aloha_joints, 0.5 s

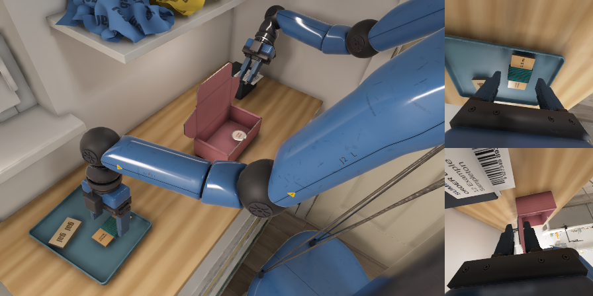R joints 5 37 49 47 -100 -104, 607 -102 130, -16 73 -66, -98 -21 0, 24. L joints 28 21 73 -12 -91 77, 491 490 42, -6 20 -98, -96 -28 0, 74. Torso joints 738. Base. Camera 93 560 674, 45 -51 -73, -70 -71 6
[0.497, 0.363, 1.276, -0.204, -1.595, 1.343, 0.78, 0.089, 0.653, 0.853, 0.812, -1.749, -1.815, 0.25, 0.738, 0.000, 0.000, 0.000]

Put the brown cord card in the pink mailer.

[0.497, 0.372, 1.187, -0.205, -1.516, 1.367, 0.74, 0.089, 0.653, 0.853, 0.812, -1.749, -1.815, 0.25, 0.738, 0.000, 0.000, 0.000]
